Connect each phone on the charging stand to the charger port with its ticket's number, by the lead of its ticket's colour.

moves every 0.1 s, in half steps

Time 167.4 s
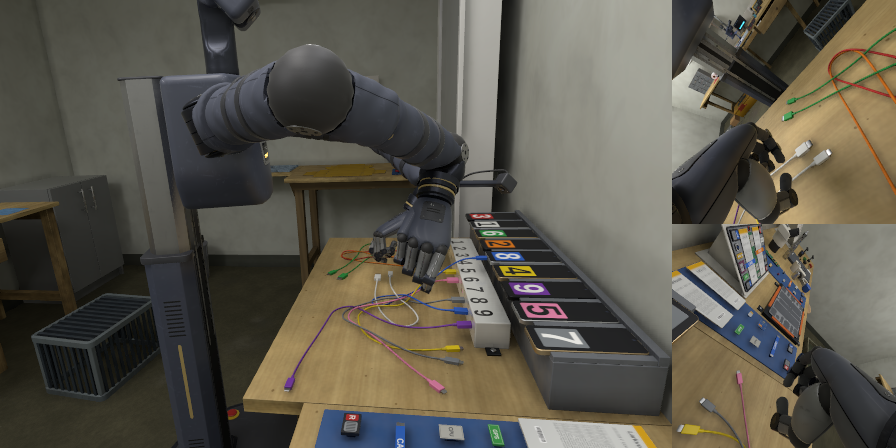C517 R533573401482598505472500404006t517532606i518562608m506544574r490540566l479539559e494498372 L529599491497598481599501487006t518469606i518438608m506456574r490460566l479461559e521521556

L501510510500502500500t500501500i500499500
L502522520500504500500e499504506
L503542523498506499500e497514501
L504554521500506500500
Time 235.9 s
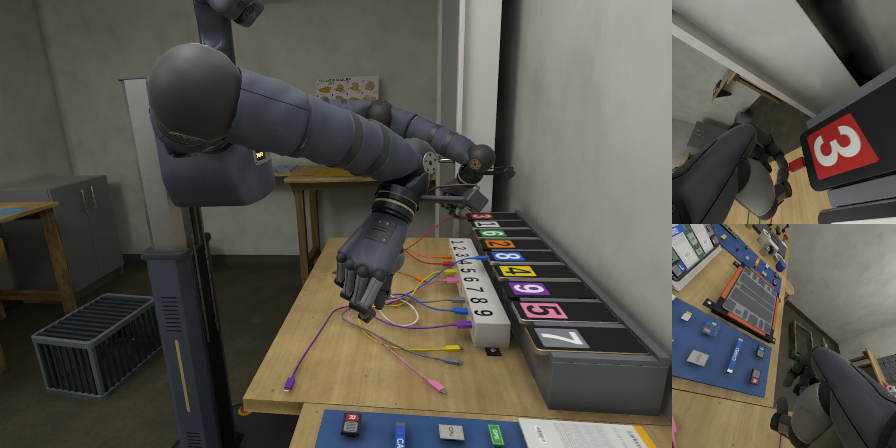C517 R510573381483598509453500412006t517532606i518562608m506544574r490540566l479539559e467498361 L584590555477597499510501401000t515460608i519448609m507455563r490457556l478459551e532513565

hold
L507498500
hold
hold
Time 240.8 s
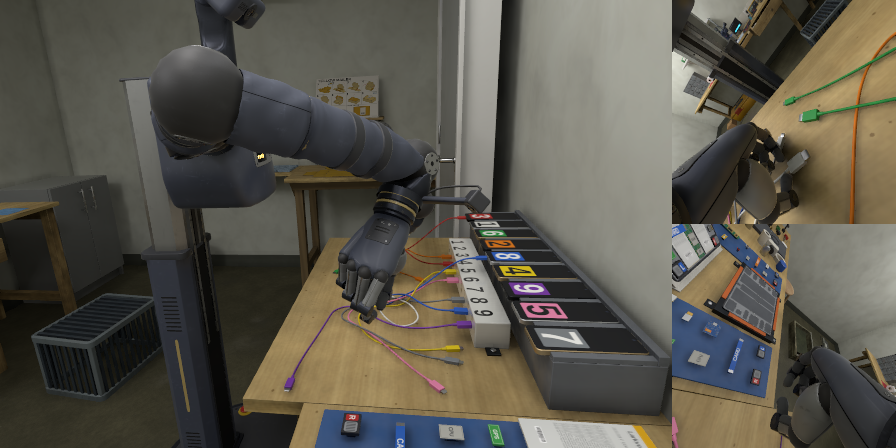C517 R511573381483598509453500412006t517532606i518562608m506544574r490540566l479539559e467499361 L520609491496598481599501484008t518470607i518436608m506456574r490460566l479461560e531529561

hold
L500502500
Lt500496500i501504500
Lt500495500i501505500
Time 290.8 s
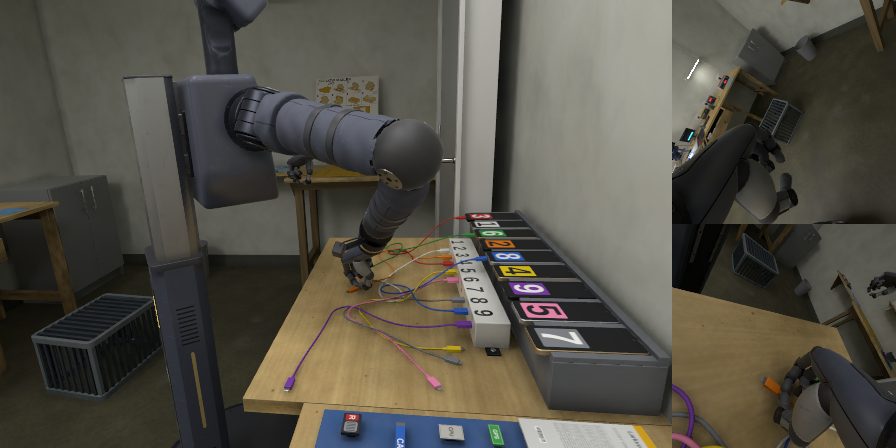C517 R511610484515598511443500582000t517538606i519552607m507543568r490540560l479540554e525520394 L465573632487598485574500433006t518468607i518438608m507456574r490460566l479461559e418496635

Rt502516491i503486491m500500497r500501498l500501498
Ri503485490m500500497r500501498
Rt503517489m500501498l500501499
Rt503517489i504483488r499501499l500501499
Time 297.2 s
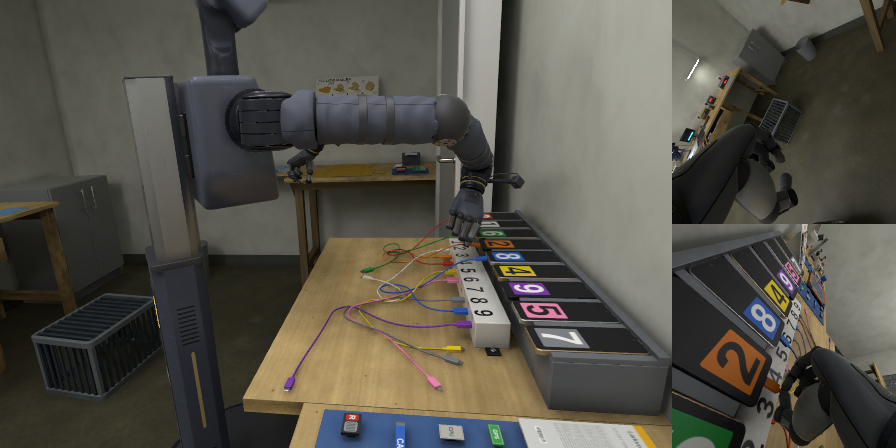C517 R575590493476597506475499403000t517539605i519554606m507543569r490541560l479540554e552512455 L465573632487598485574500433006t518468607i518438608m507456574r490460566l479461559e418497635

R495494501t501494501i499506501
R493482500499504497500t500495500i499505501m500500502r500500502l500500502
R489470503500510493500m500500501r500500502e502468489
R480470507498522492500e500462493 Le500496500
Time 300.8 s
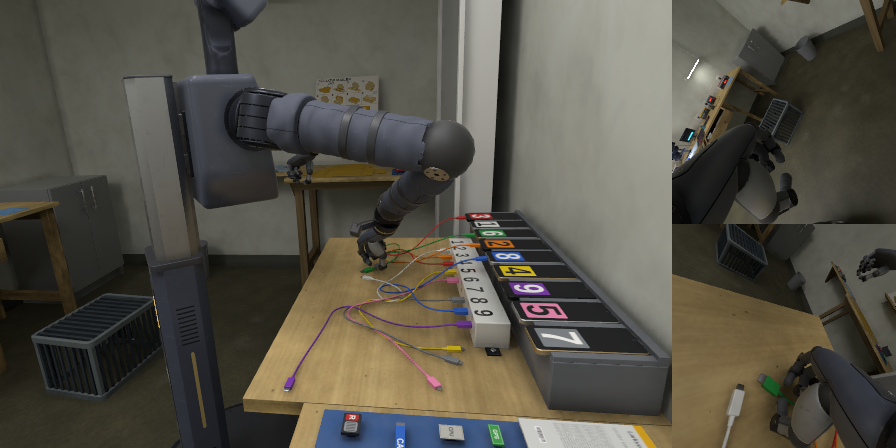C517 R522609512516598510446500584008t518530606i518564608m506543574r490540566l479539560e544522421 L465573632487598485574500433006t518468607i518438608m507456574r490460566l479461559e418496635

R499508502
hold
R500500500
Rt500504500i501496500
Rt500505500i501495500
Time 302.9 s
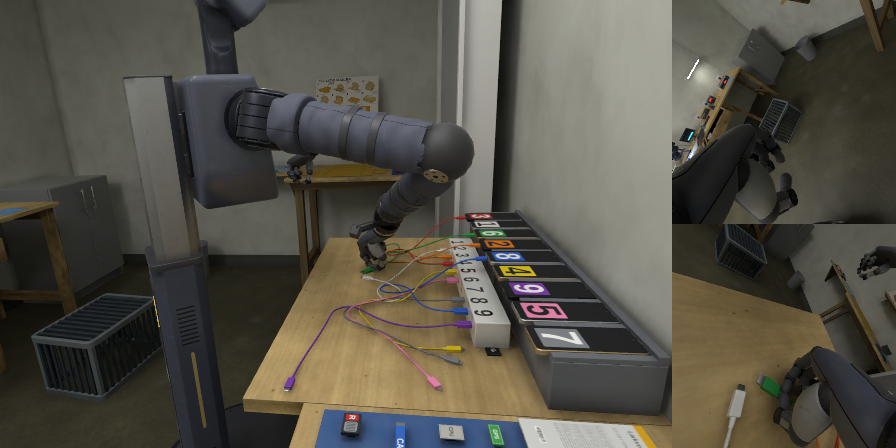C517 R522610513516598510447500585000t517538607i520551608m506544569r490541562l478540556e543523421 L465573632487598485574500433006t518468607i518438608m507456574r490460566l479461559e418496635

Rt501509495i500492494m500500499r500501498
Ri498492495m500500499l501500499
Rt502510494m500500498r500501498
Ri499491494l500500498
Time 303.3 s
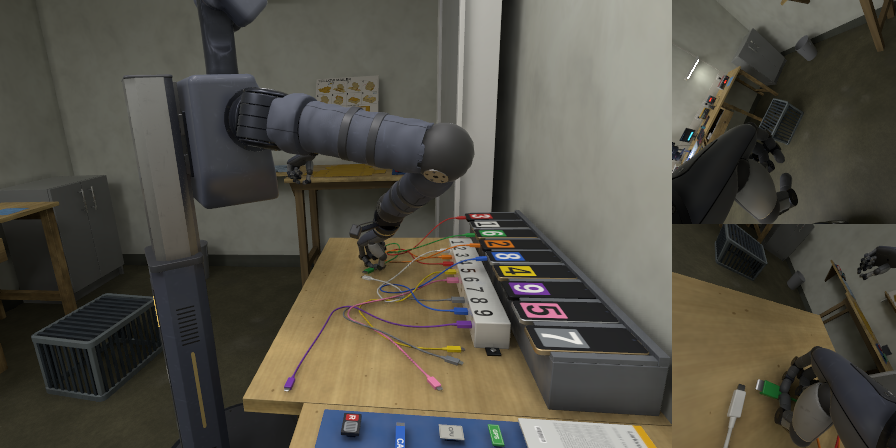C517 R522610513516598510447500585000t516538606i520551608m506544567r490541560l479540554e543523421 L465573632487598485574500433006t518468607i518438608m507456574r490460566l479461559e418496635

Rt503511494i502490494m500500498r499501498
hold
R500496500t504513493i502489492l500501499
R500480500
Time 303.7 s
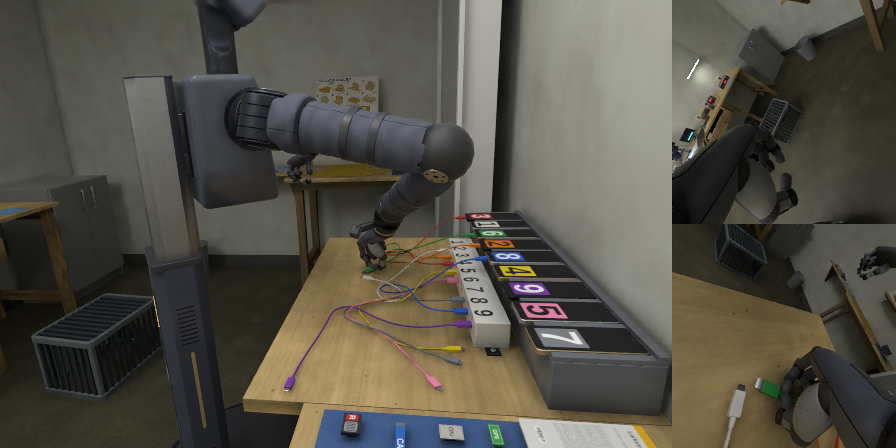C517 R522610513516598510447500585000t515538607i520550608m506544565r490542558l478541553e543523421 L465573632487598485574500433006t518468607i518438608m507456574r490460566l479461559e418496635

R499464497500498500500t504514492i503488491m500501499r500500499
R501452491500488500500t504515491i502487490
R504450481500476500500
R506466471500462500500t504516491i503486490
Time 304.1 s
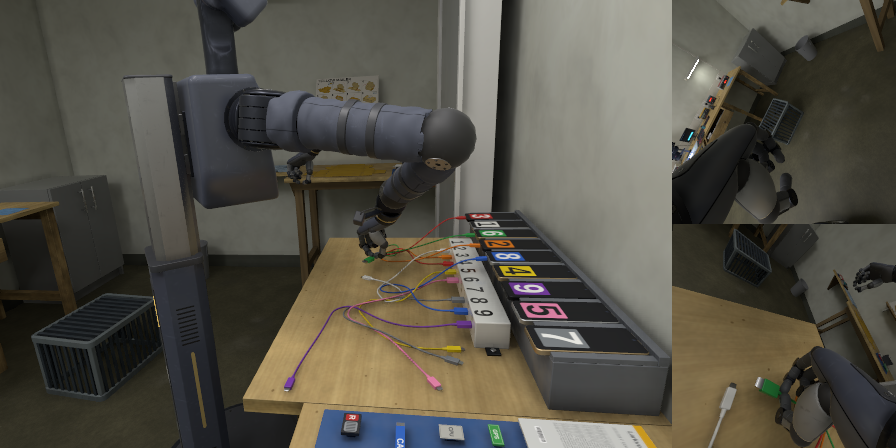C517 R522600510515598511439500579000t515538607i520551608m506545564r490542557l478541552e543517418 L465573632487598485574500433006t518468607i518438608m507456574r490460566l479461559e418496635

R507484465500452500500t504516490i503485489
R507492460499446502500t504517489
R504494458499442502500t505518489i504484488r500500501
R504494458500442500500t505518488m500499501l501500501
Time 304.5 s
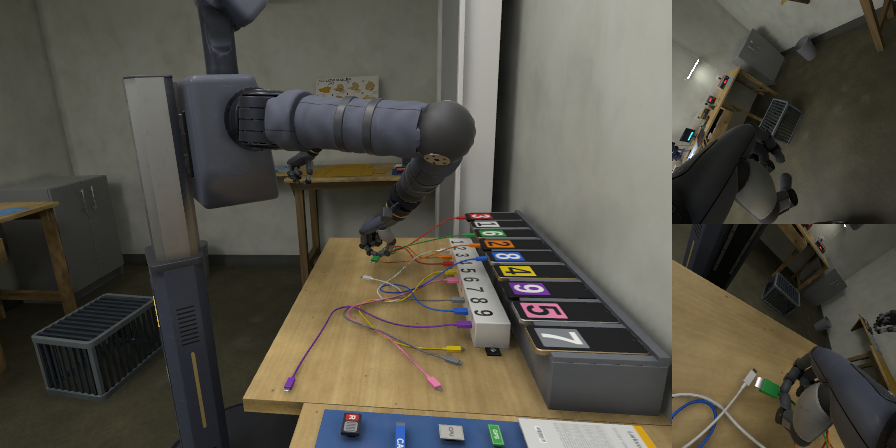C517 R523598502509598516414500550000t515538607i519550608m506545564r490542557l478541552e542515415 L465573632487598485574500433006t518468607i518438608m507456574r490460566l479461559e418496635

R507494457500442500500t505519488i504483487
R509494458500440500500t505519487e507490511
R509494458500440500500t505520487i504482486e508492514
R510494460500442500500e508492514
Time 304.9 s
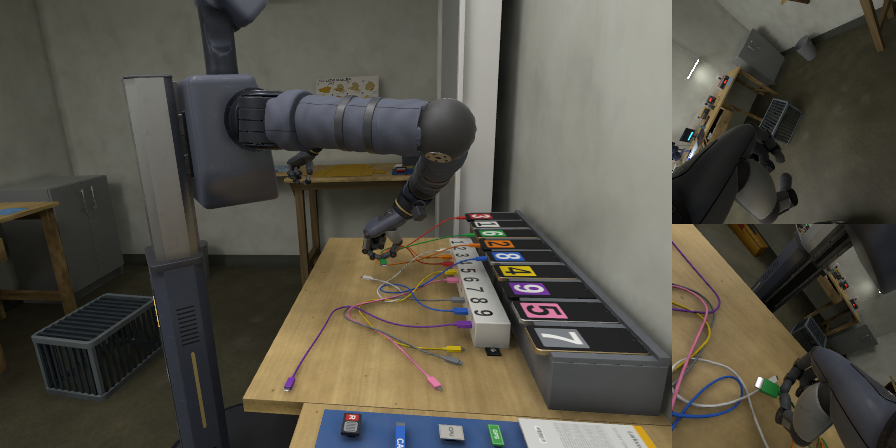C517 R524596494502598519401500514000t515538607i519550608m506544565r490542558l478541553e542514416 L465573632487598485574500433006t518468607i518438608m507456574r490460566l479461559e418496635

R511494458498442499500t505521486i504481485e508492514
R512496456498442499500t506522485i505481484
R517498459498442499500
R522500459500442500500t506523484i505480483
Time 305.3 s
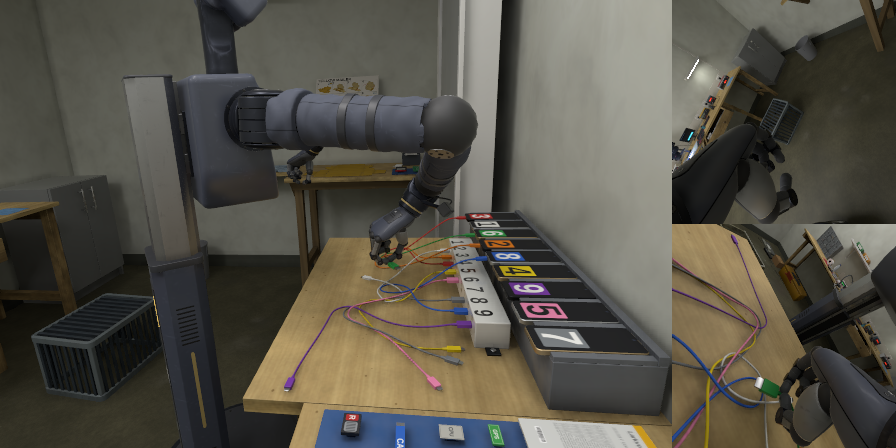C517 R527595485494598518405500470000t515538607i519550608m506544565r490542558l478541553e544513418 L465573632487598485574500433006t518468607i518438608m507456574r490460566l479461559e418496635

R526502457500442500500
R528504456498442499500t506524483i505479482m500501499r500500499l500500499
R530504457498442499500
R532504458498442499500t506525481i505478480
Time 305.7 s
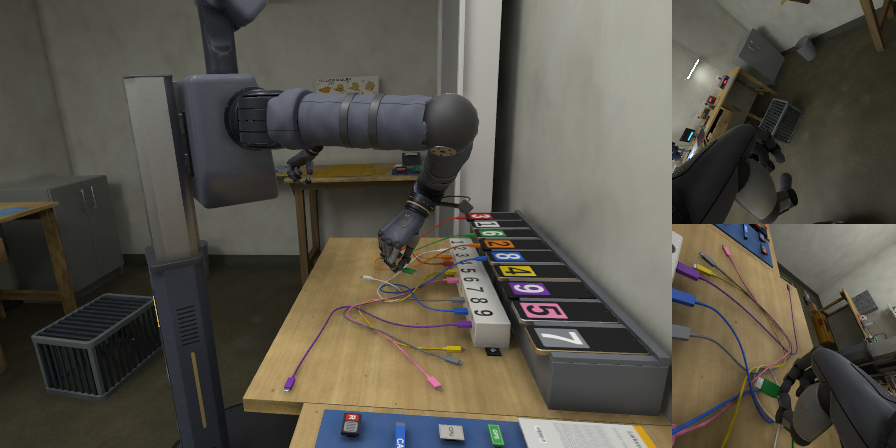C517 R533596474486598513431500428000t515539607i519550608m506545564r490542558l478541552e545512420 L465573632487598485574500433006t518468607i518438608m507456574r490460566l479461559e418496635

R532504458498444499500e503490507
R530502457500444500500t507526480i506477479e500488500
R529504459500444500500e499488497
R532516470500452500500
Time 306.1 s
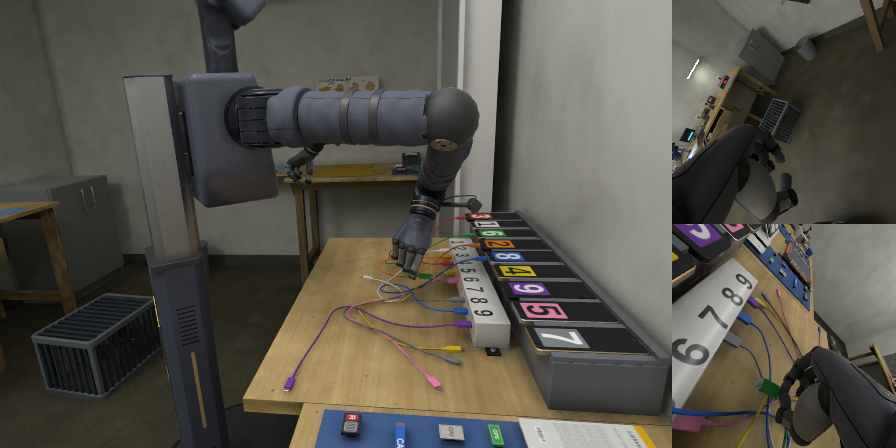C517 R540597464482598506467500406000t515539607i519550608m506545564r490542557l478541552e545510420 L465573632487598485574500433006t518468607i518438608m507456574r490460566l479461559e418496635

R534526483498462499500t507527478i506476477m500500499r500501499l500500499
R532534498498478499500
R524536507
R514522508
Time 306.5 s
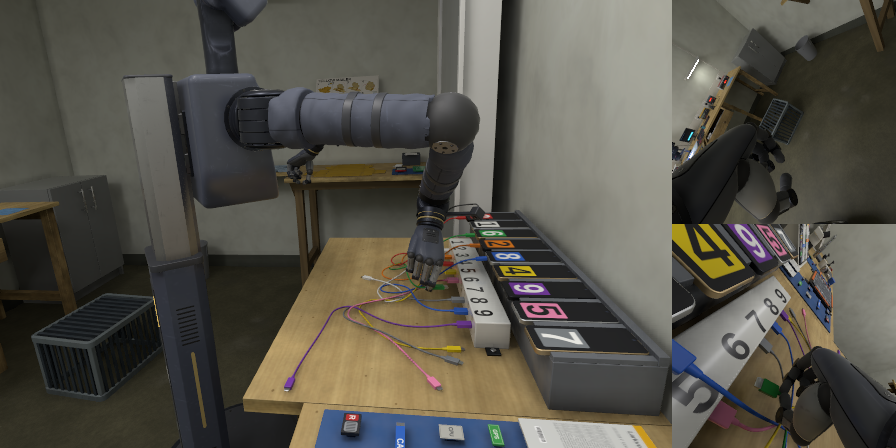C517 R546604463481598502485499401000t515539607i519550608m506545563r490543557l478541551e546512424 L465573632487598485574500433006t518468607i518438608m507456574r490460566l479461559e418496635

R505508503501500498500
R500500500
hold
hold
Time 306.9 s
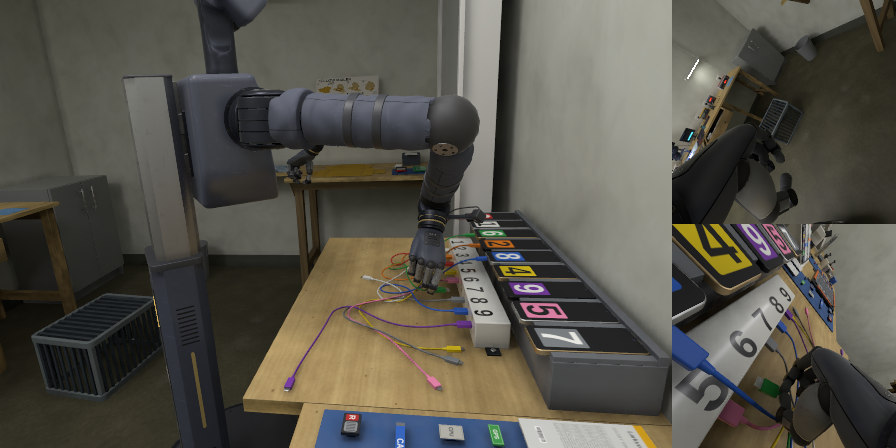C517 R547605463481598503485500401000t515539607i519550609m506545563r490543556l478541551e546513424 L465573632487598485574500433006t518468607i518438608m507456574r490460566l479461559e418496635

hold
R505498499499512497500
R514498497499522495500
R522498494500524496500
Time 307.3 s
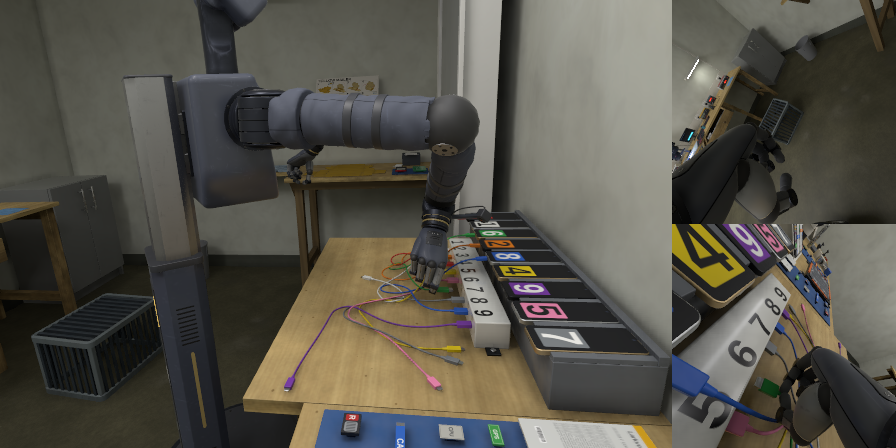C517 R548604463484599504477500403000t515539607i519550609m506545563r490543556l478541551e546513424 L465573632487598485574500433006t518468607i518438608m507456574r490460566l479461559e418496635

R526498495500520496500
R522498494
R514500497
R511500497
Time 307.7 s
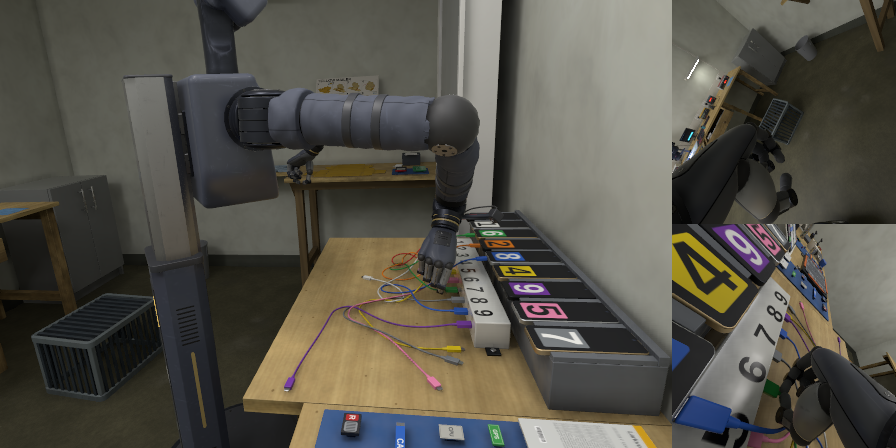C517 R553604462486599505468500405000t515539607i519550609m506545563r490543556l478541551e546513423 L465573632487598485574500433006t518468607i518438608m507456574r490460566l479461559e418496635

R513500498
hold
R510500499t507528477i506475476m500500499r500500499
hold
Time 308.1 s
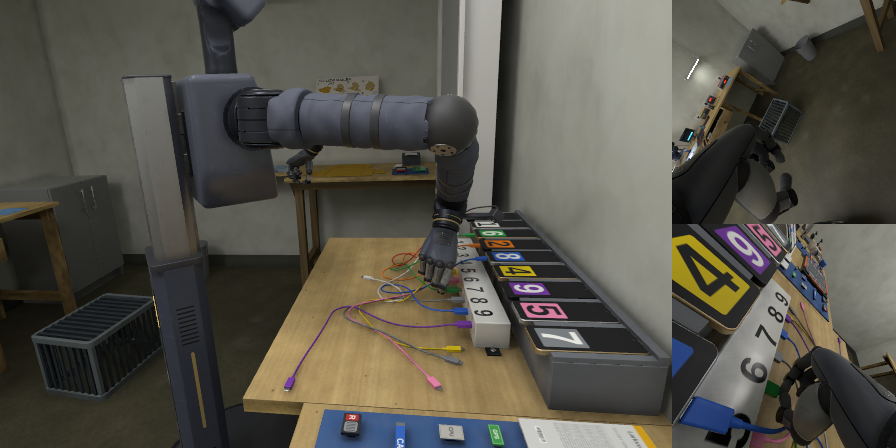C517 R553604462486599505468500405000t515539608i519551609m506545563r490543556l478541551e546513423 L465573632487598485574500433006t518468607i518438608m507456574r490460566l479461559e418496635

hold
R515500498
R521500496
R523500497
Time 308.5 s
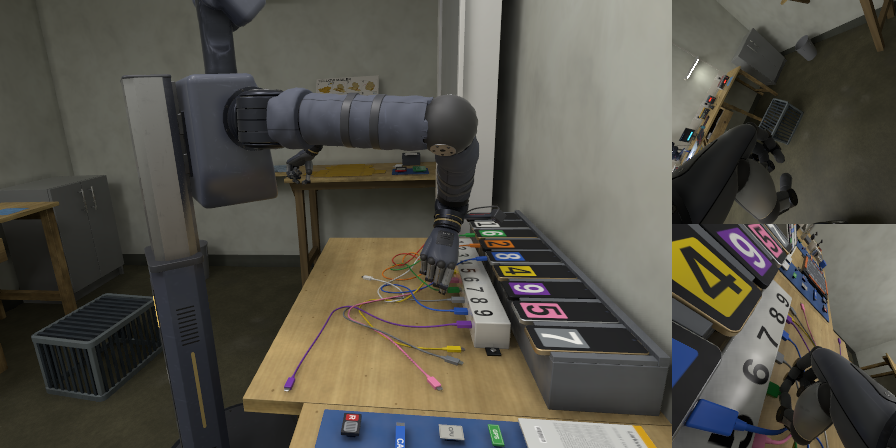C517 R554604462485599505468500405000t515540608i519551609m506545562r490543556l478541551e546513423 L465573632487598485574500433006t518468607i518438608m507456574r490460566l479461559e418496635

R525500497i507474474
R525500497
hold
hold
R505500499500500500500t507525480i506476478m500500501r500500501
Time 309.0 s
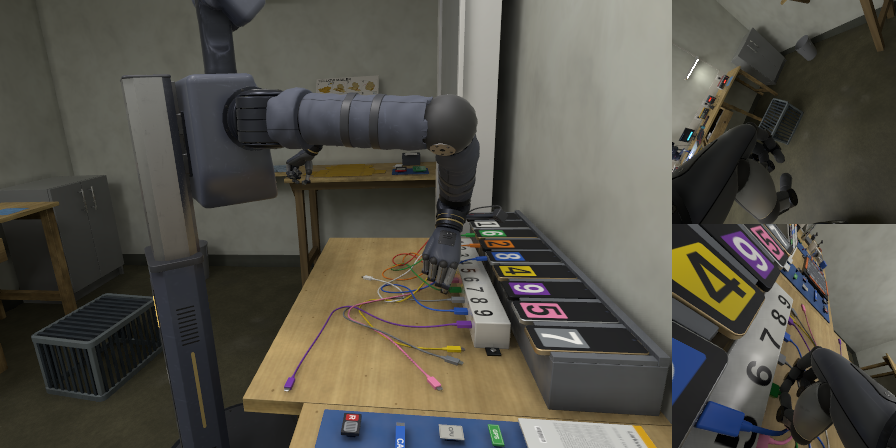C517 R555604462485599505468500405000t515540608i519551609m506545562r490543556l478541551e546513424 L465573632487598485574500433006t518468607i518438608m507456574r490460566l479461559e418496635

R493500500t505514490i503488488m500500504r500498503l501499503
R490500501499500502500t503499498i500505497m500499509r500499505l501498507
R490500501t503492500i499511499m500499506r500499505
R490498501t502490501i498512500l500499503
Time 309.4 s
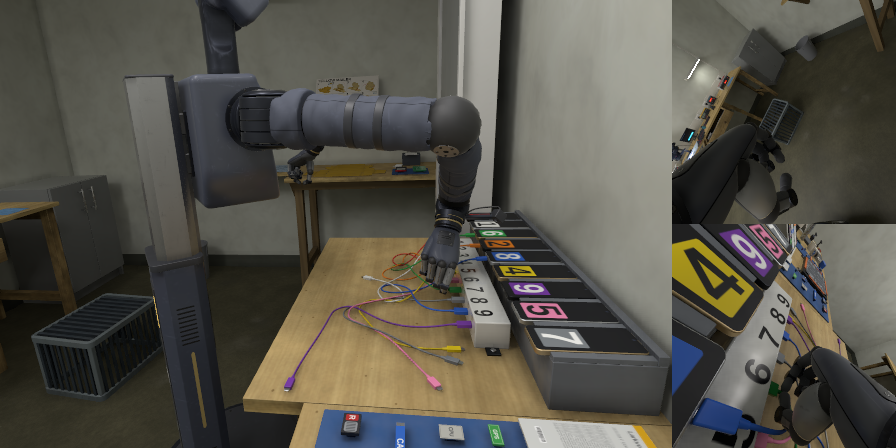C517 R554604462485599504468499405000t517538606i519556607m506544570r490541561l478539557e546513424 L466573632486598485574500433006t518468607i518438608m507456574r490460566l479461559e418496635

R493496500500498500500t501492500i499507501m500500502r500500502l500500502
R496486500502492501500t500498499r500500502
R496474500502484504500m500500504r500500502l501500502
R493464500501476505500i500499500r500500502
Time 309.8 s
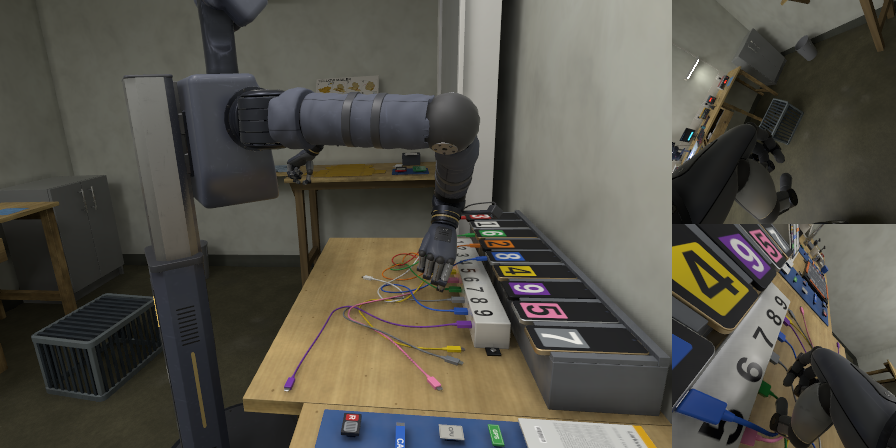C517 R553602462484599504472500404007t518531606i518563608m506544572r490541563l478539559e545512422 L465573632487598485574500433006t518468607i518438608m507456574r490460566l479461559e418496635

R487458502500468504500
R484464504499462502500r500499501
R481476505499458502500r500499501e501480503 Le500502500
R481482505499458502500
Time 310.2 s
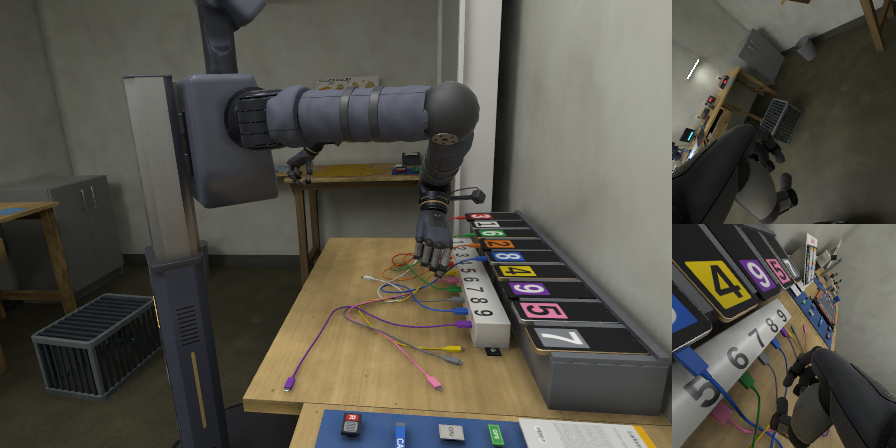C517 R549594462481598500497499400006t518531606i518562608m506543574r490541565l479539560e545507421 L465573632487598485574500433006t518468607i518438608m507456574r490460566l479461559e418496635

R481482505500460500500
R484486504500466500500
R487490502500476500500
R493496500500488500500
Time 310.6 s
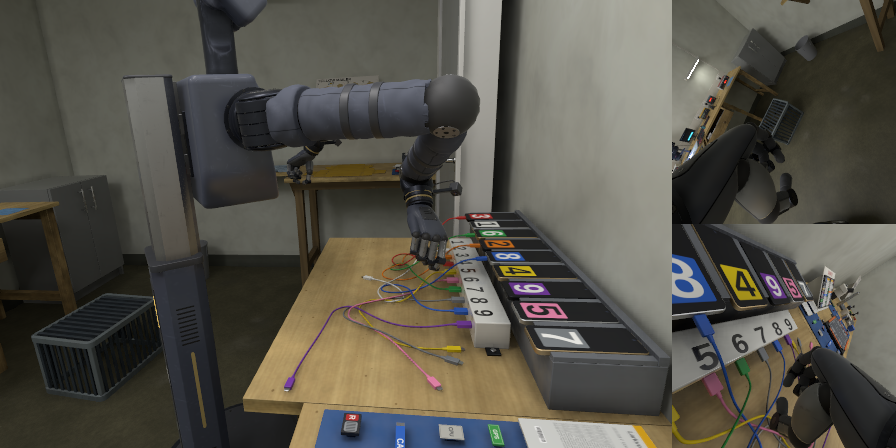C517 R545590463482598494527499404006t518531606i518562608m506543574r490540566l479539560e545505421 L465573632487598485574500433006t518468607i518438608m507456574r490460566l479461559e418496635

hold
hold
B500500497
B500500487
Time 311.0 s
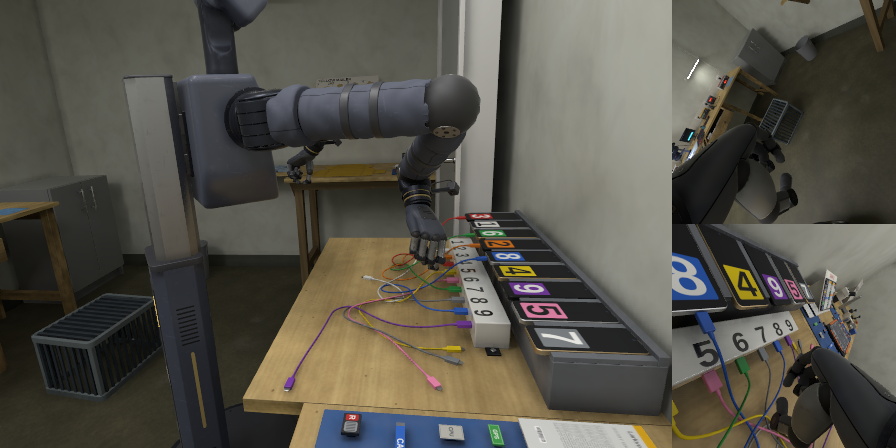C517 R545590463482598494528499404006t518531606i518562608m506543574r490540566l479539560e545505421 L465573632487598485574500433006t518468607i518438608m507456574r490460566l479461559e418496635

B500500473
L504498498 B500500458
R502500497 B500500446
R500500496 B500500437
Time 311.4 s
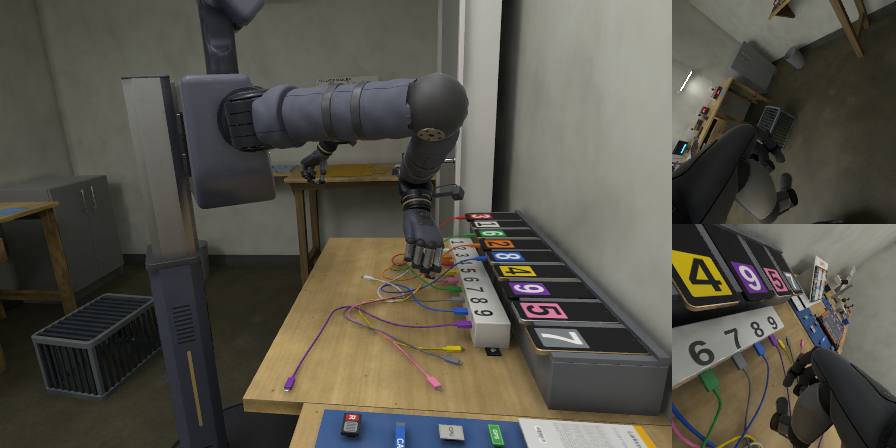C517 R542590452481598496519499402006t518531606i518562608m506543574r490540566l479539560e536505408 L478573628485598487568500426006t518468607i518438608m507456574r490460566l479461559e435496635

L501500498 B500500432
B500500429
B500500428
B500500430
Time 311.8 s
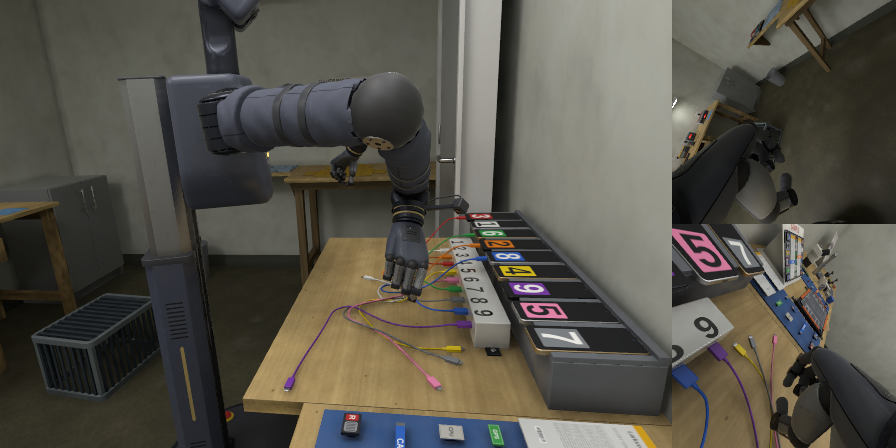C517 R528590426481598500495499400006t518531606i518562608m506543574r490540566l479539560e514505387 L508573612483598491548500412006t518468607i518438608m507456574r490460566l479461559e465496630

B500500435
B500500444
B500500455
B500500467
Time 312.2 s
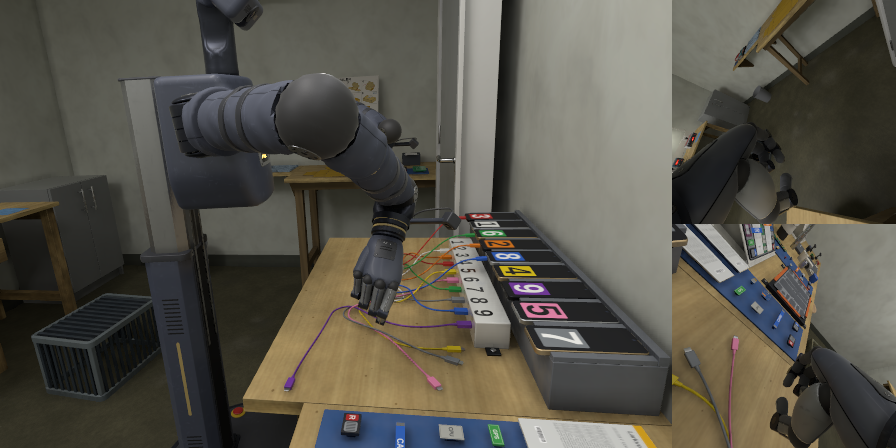C517 R516590411481598504479500402006t518531606i518562608m506543574r490540566l479539560e494505373 L526573597481598494534500406006t518468607i518438608m507456574r490460566l479461559e488496622

L498500503 B500500481
R501500503
L498500503
hold
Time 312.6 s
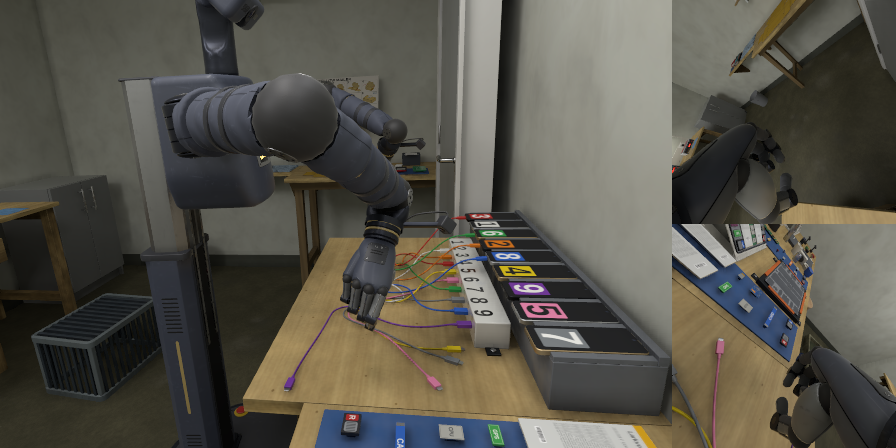C517 R511590407481598504474500403006t518531606i518562608m506543574r490540566l479539560e490505371 L530573592481598495529500404006t518468607i518438608m507456574r490460566l479461559e492496620

hold
R501500498
hold
hold
